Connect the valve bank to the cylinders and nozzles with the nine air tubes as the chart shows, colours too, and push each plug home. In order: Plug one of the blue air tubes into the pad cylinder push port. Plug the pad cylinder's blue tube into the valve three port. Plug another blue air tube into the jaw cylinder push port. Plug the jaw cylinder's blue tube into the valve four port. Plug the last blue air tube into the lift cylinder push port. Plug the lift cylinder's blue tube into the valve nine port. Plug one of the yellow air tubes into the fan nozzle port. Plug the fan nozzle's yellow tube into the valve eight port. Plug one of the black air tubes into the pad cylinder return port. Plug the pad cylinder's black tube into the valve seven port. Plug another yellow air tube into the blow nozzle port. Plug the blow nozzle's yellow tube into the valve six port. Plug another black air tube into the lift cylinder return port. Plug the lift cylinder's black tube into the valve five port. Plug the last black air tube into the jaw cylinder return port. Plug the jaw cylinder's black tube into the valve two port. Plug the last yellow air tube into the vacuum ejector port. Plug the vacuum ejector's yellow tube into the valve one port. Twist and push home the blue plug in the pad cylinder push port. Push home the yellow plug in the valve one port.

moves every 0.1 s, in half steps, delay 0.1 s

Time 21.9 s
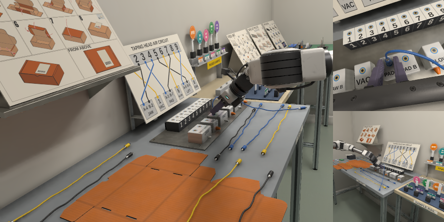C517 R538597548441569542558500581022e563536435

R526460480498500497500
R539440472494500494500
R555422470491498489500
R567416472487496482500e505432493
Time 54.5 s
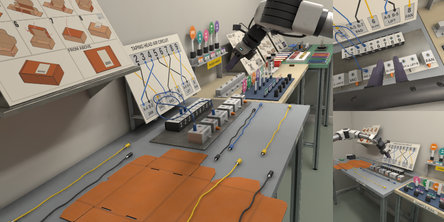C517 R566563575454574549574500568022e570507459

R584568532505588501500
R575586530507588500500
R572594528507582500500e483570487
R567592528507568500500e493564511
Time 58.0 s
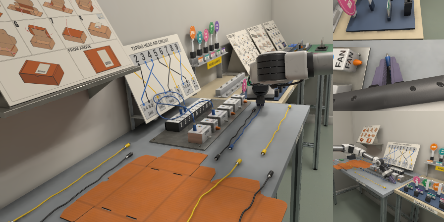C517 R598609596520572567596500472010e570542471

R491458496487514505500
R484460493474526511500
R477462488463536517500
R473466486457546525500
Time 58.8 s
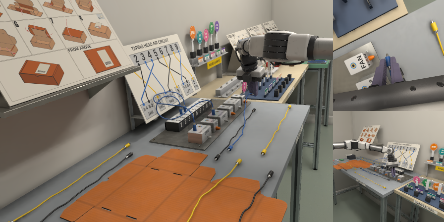C517 R587595591510599510563501422010e584529493

R468478484465554551500
R467480482470554555500
R468480481476554558500
R468480481481554559500
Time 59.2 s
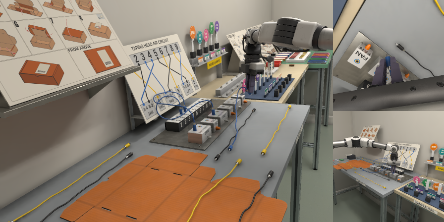C517 R581591588478597494533502406010e593521501

R468482481489554560500
R468484481492552558500
R467488482496548553500
R459494489499538542500e480480474
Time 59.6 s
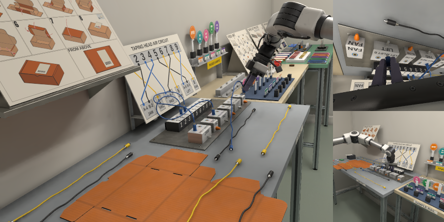C517 R574587584437577506491501400010e593511498

R453504495501526530500e475502477
R448514503502514515500
R451518508501506506500
R463514508
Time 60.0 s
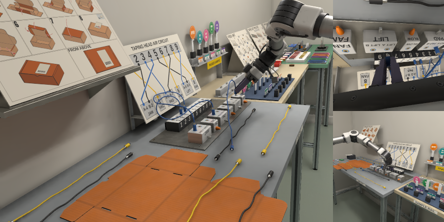C517 R565589584430571513482500402010e589512495

R477510504
R487504501
hold
R500500500
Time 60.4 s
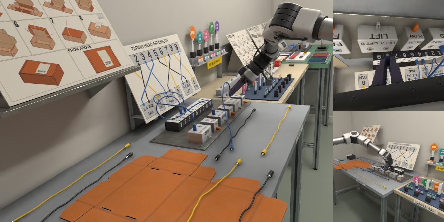C517 R561591585430571513482500402010e588514494

hold
R500502500
R494508501499500503500
R489518504500500504500
R490526506
R495528503501500502500
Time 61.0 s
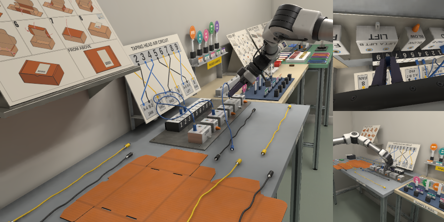C517 R560594586429569513482500402010e589516496

R498528501
R500528500
R500532500
R500534500
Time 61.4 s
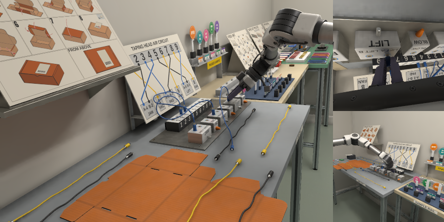C517 R559597586428568514482500402010e589519497

R500528500
R500522500
R500512500
R500500500
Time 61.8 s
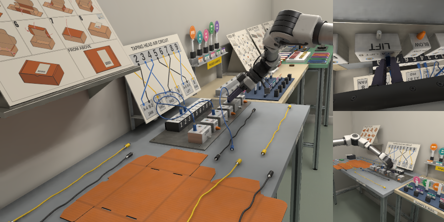C517 R559598586427567514482500402010e589519497

R500496500
hold
hold
R500496500500500500511
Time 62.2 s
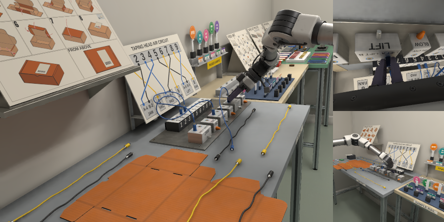C517 R559598586429569513482500402010e589518496

hold
hold
hold
hold
hold
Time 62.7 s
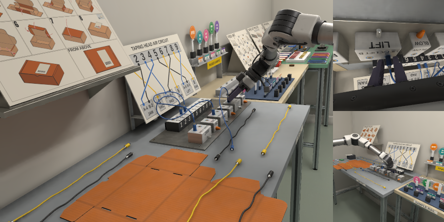C517 R559597586429569513482500402021e589518496

R504498500
R512490497
R526472494499500498500
R542452492499500494500
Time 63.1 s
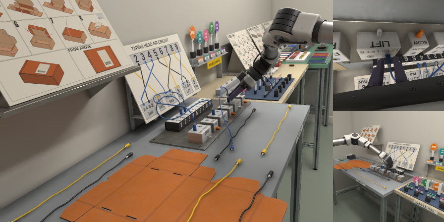C517 R562595585429569513482500402021e589516496

R551432489499498491500
R557420483497496488500e496458477
R546424464496488486500e486472471
R525444439498474485500
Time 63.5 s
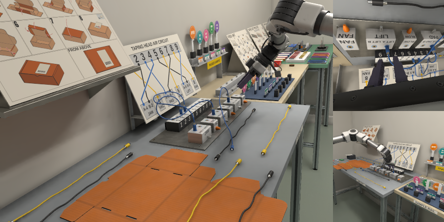C517 R573579581434575510485500401021e588508492

R498472413499456487500
R473496391498442489500
R457512375499434491500
R451522369500432493500
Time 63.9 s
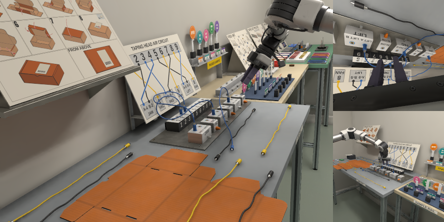C517 R569577560441580487522501402021e582504483

R451522369502430492500
R452522370502432492500
R450522371503432494500
R450522371503432494500
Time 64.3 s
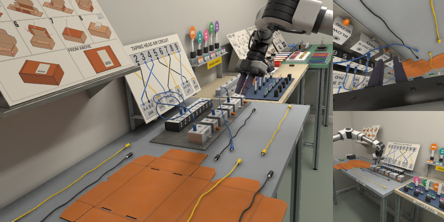C517 R559581534457583465564501424021e574505468

R451520373504434495500
R452520378504436495500
R456524385504444495500
R459530394503454498500
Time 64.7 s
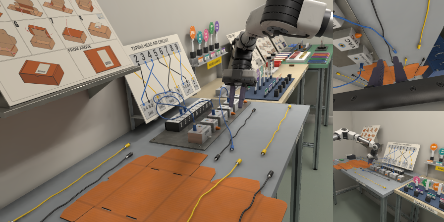C517 R549585508479586453591500459021e568506449

R465536409502468499500
R473540426502480499500
R480536447
R487526466
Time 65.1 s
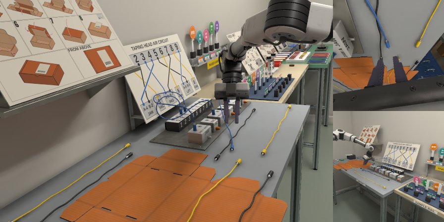C517 R543593492487587452597500475021e567509437

R494516482500500500500
hold
R499502498
hold
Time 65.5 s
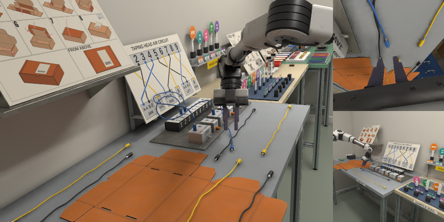C517 R542595490487587452597500475021e566510435

hold
R500510500492500502495
R502524499484500505500
R503544501474500506500
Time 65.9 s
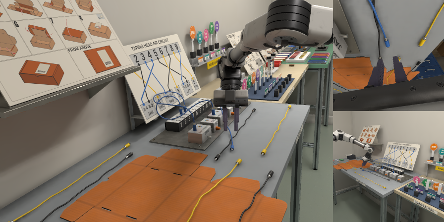C517 R542597490486584448597500475019e566511439

R502556499467498508500
R502556499472498507500
R502546499480500505500
R502530499
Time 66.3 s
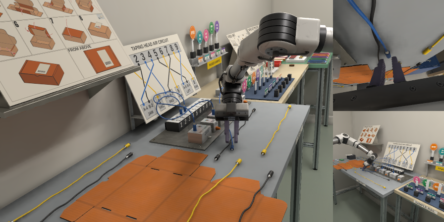C517 R543608489483572432597500476016e565520452

R500516500
R500508500
R500504500500500500500
hold
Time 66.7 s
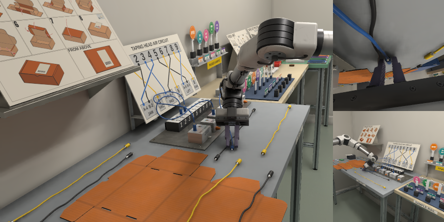C517 R543610489482570431597500476016e565521453

R500504500500500500484
hold
hold
hold
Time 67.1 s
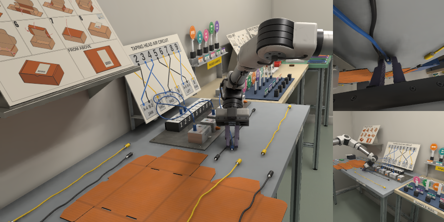C517 R543610489482570431597501476012e566522453

hold
hold
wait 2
R500490500502500499500
R499476503503500498500
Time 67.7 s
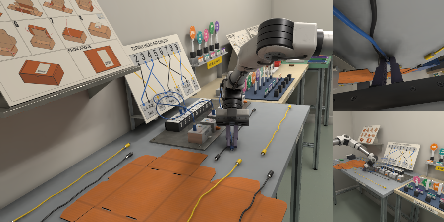C517 R543610489482570431597500476011e565521453

R498452517510498497500
R498434536518494494500
R495422563530490492500
R492416586542488492500
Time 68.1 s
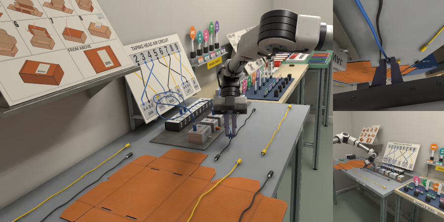C517 R542598497488579440598500479011e566514450

R491412603549484492500
R490412610553484492500
R489412613554482494500
R490414614555482495500
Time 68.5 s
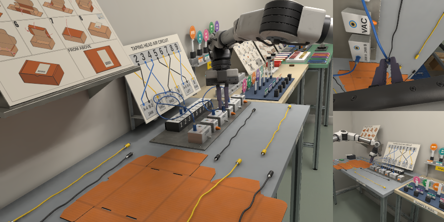C517 R540579519498596472600500491011e567509449

R491418616556482497500
R492426621557482499500
R490444629559482502500
R489464636560482504500
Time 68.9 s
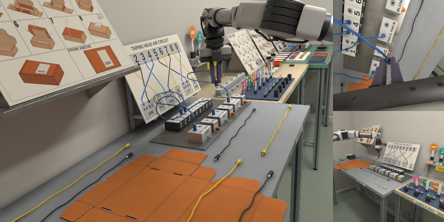C517 R539564544500599511600500504011e568509451

R490482645561482506500
R490494649562480508500
R491504647561480509500
R492512637556482509500
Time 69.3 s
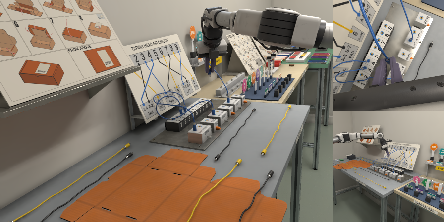C517 R536562577490583555598500518011e567516457

R494534612544486509500
R494558585532490507500
R495576551517494506500
R497582527
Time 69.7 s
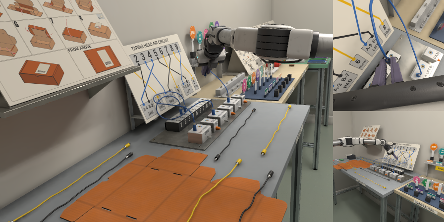C517 R536571592483571568597500524011e568526464

R498568513
R500546507500500500500
R501522502
R500508500
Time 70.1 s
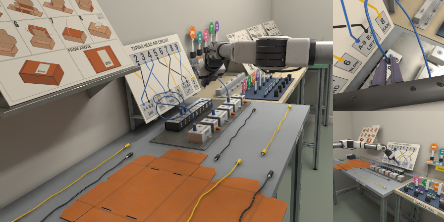C517 R535582594483571569597500524011e568532466

R500500500
hold
hold
hold
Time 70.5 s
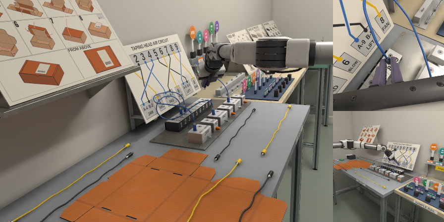C517 R535582594483571569597500524011e568532466

hold
hold
R496506514
R492514530502500499500
R491526547
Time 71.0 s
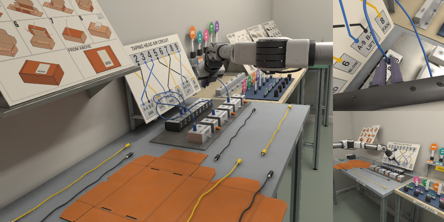C517 R534583598483570569597499524011e569533469

R488536551503500501500
R492546535
R495554515
R498550504
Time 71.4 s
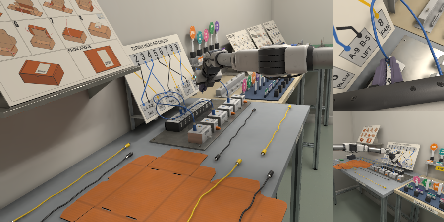C517 R533592604483570570597500524011e574540478

R501540502
R500534500
R499528498
R497532499
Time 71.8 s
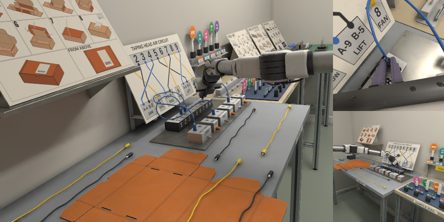C517 R533597604483569571597500524011e574544479

R497534499
R497532499
R499522498
R499512498495498499500
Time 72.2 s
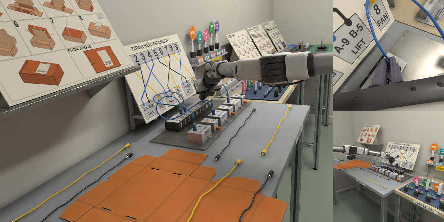C517 R533598604483568571597500524011e574545478

R499500498
R499496498
hold
hold
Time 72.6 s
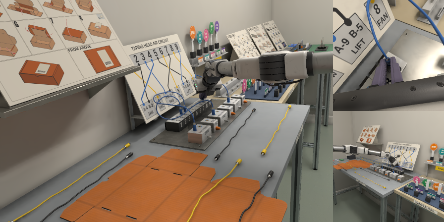C517 R533598604483570570597500524011e575544479

R499496498500500500511
hold
hold
hold
hold
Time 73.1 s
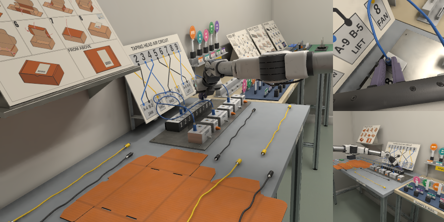C517 R533597604483570570597500524022e574543479

hold
R501496497
R503488489
R505468474498500501500
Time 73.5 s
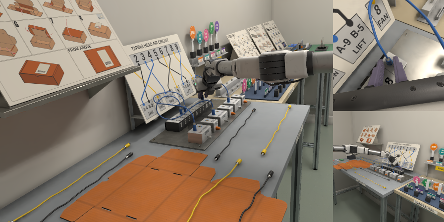C517 R533597603483570570597500524022e574542477

R512444458496500500500
R516420444494500497500
R519404433491502496500
R522396431489502497500
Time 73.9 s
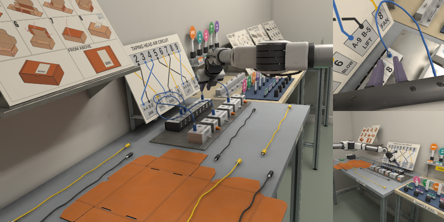C517 R536579591483573566597500524022e568531465

R531398433489504497500
R549414441492510498500
R574436452495516499500
R598464466497524499500
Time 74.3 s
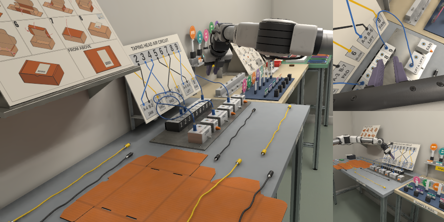C517 R545564580487576563598501519022e566518453

R620490476502530499500
R629514483504534500500
R628532485504536500500
R625548487503536498500
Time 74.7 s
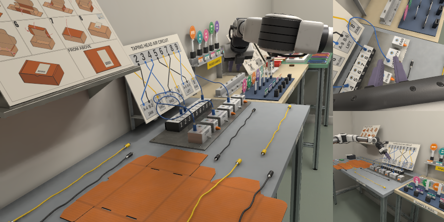C517 R573567575504575566600501493022e565518446

R620562488503534498500
R617568490506534499500
R616570488506534499500
R611570488505532497500
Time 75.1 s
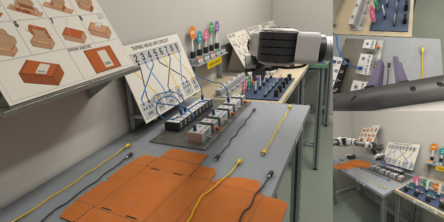C517 R598581573520572566595501470022e564527446

R607568489503526498500
R594564491502520499500
R578558491502512499500
R559546493
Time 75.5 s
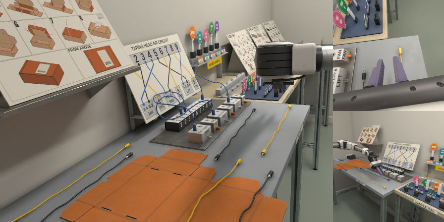C517 R615592571529571564591500459022e564535450

R536532495
R520518498
hold
hold
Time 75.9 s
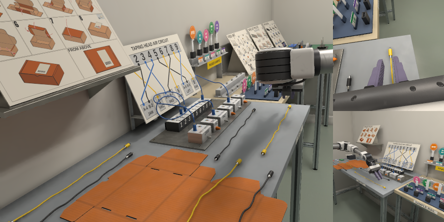C517 R620597570529571564591500458022e564538452

hold
hold
hold
R498500501
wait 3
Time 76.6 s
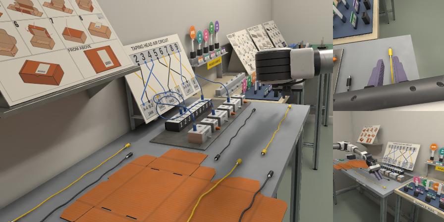C517 R620597570529571564591500458022e564537452

R504510507500504500500
R510524517500508500500
R516542532499510498500
R521552541499512498500
R519550537500510500500
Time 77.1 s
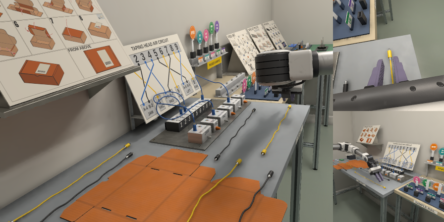C517 R623604576534571562588499452022e566542459

R514542529500508500500
R507528517
R505516509
R502506503
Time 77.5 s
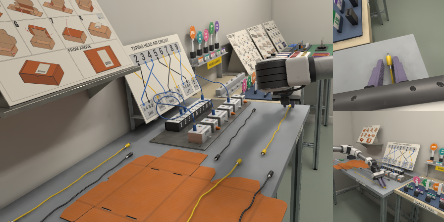C517 R625611580536571560586499449022e568547464

hold
hold
R500500500500500500478
hold
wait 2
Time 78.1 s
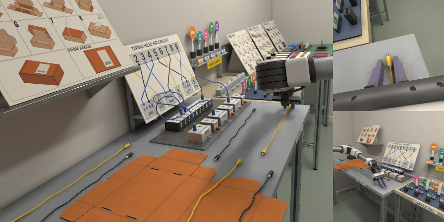C517 R625611580536571560586499449021e568547464

hold
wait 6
R502500499
hold
hold
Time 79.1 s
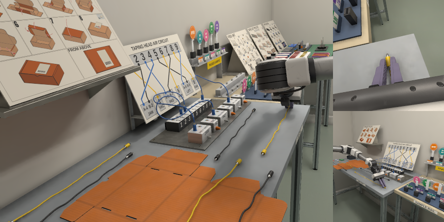C517 R625611580536571560586499449010e568547464

hold
R500492500
R499480498501500502500
R494462494496506505500
R489448490489516509500
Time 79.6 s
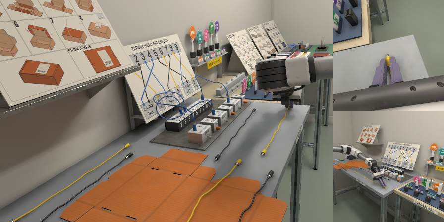C517 R625609580536571560586500449010e568544464

R478444494477528520500
R469448502467538531500
R457458518459546540500
R448470530456550547500
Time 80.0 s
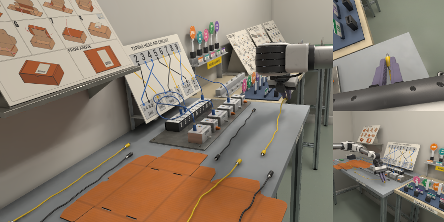C517 R620597579533586539573503432010e572531475

R442476543457552553500
R439482550463552559500
R441484553468552565500
R441484553475550568500
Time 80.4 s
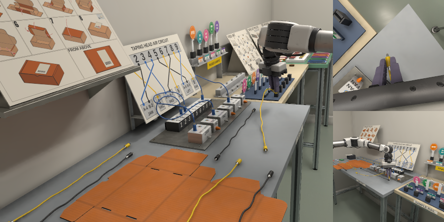C517 R607593588505600504542502409010e591522500

R440484551481550571500
R437484551489550572500
R438488548494548569500
R437490546498546564500
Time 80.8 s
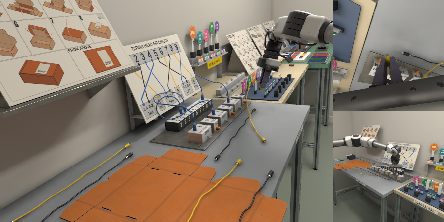C517 R594588600453588500502502400010e607519512

R435500540501536553500
R436508533503526537500
R440516524503516521500
R446520515502508511500
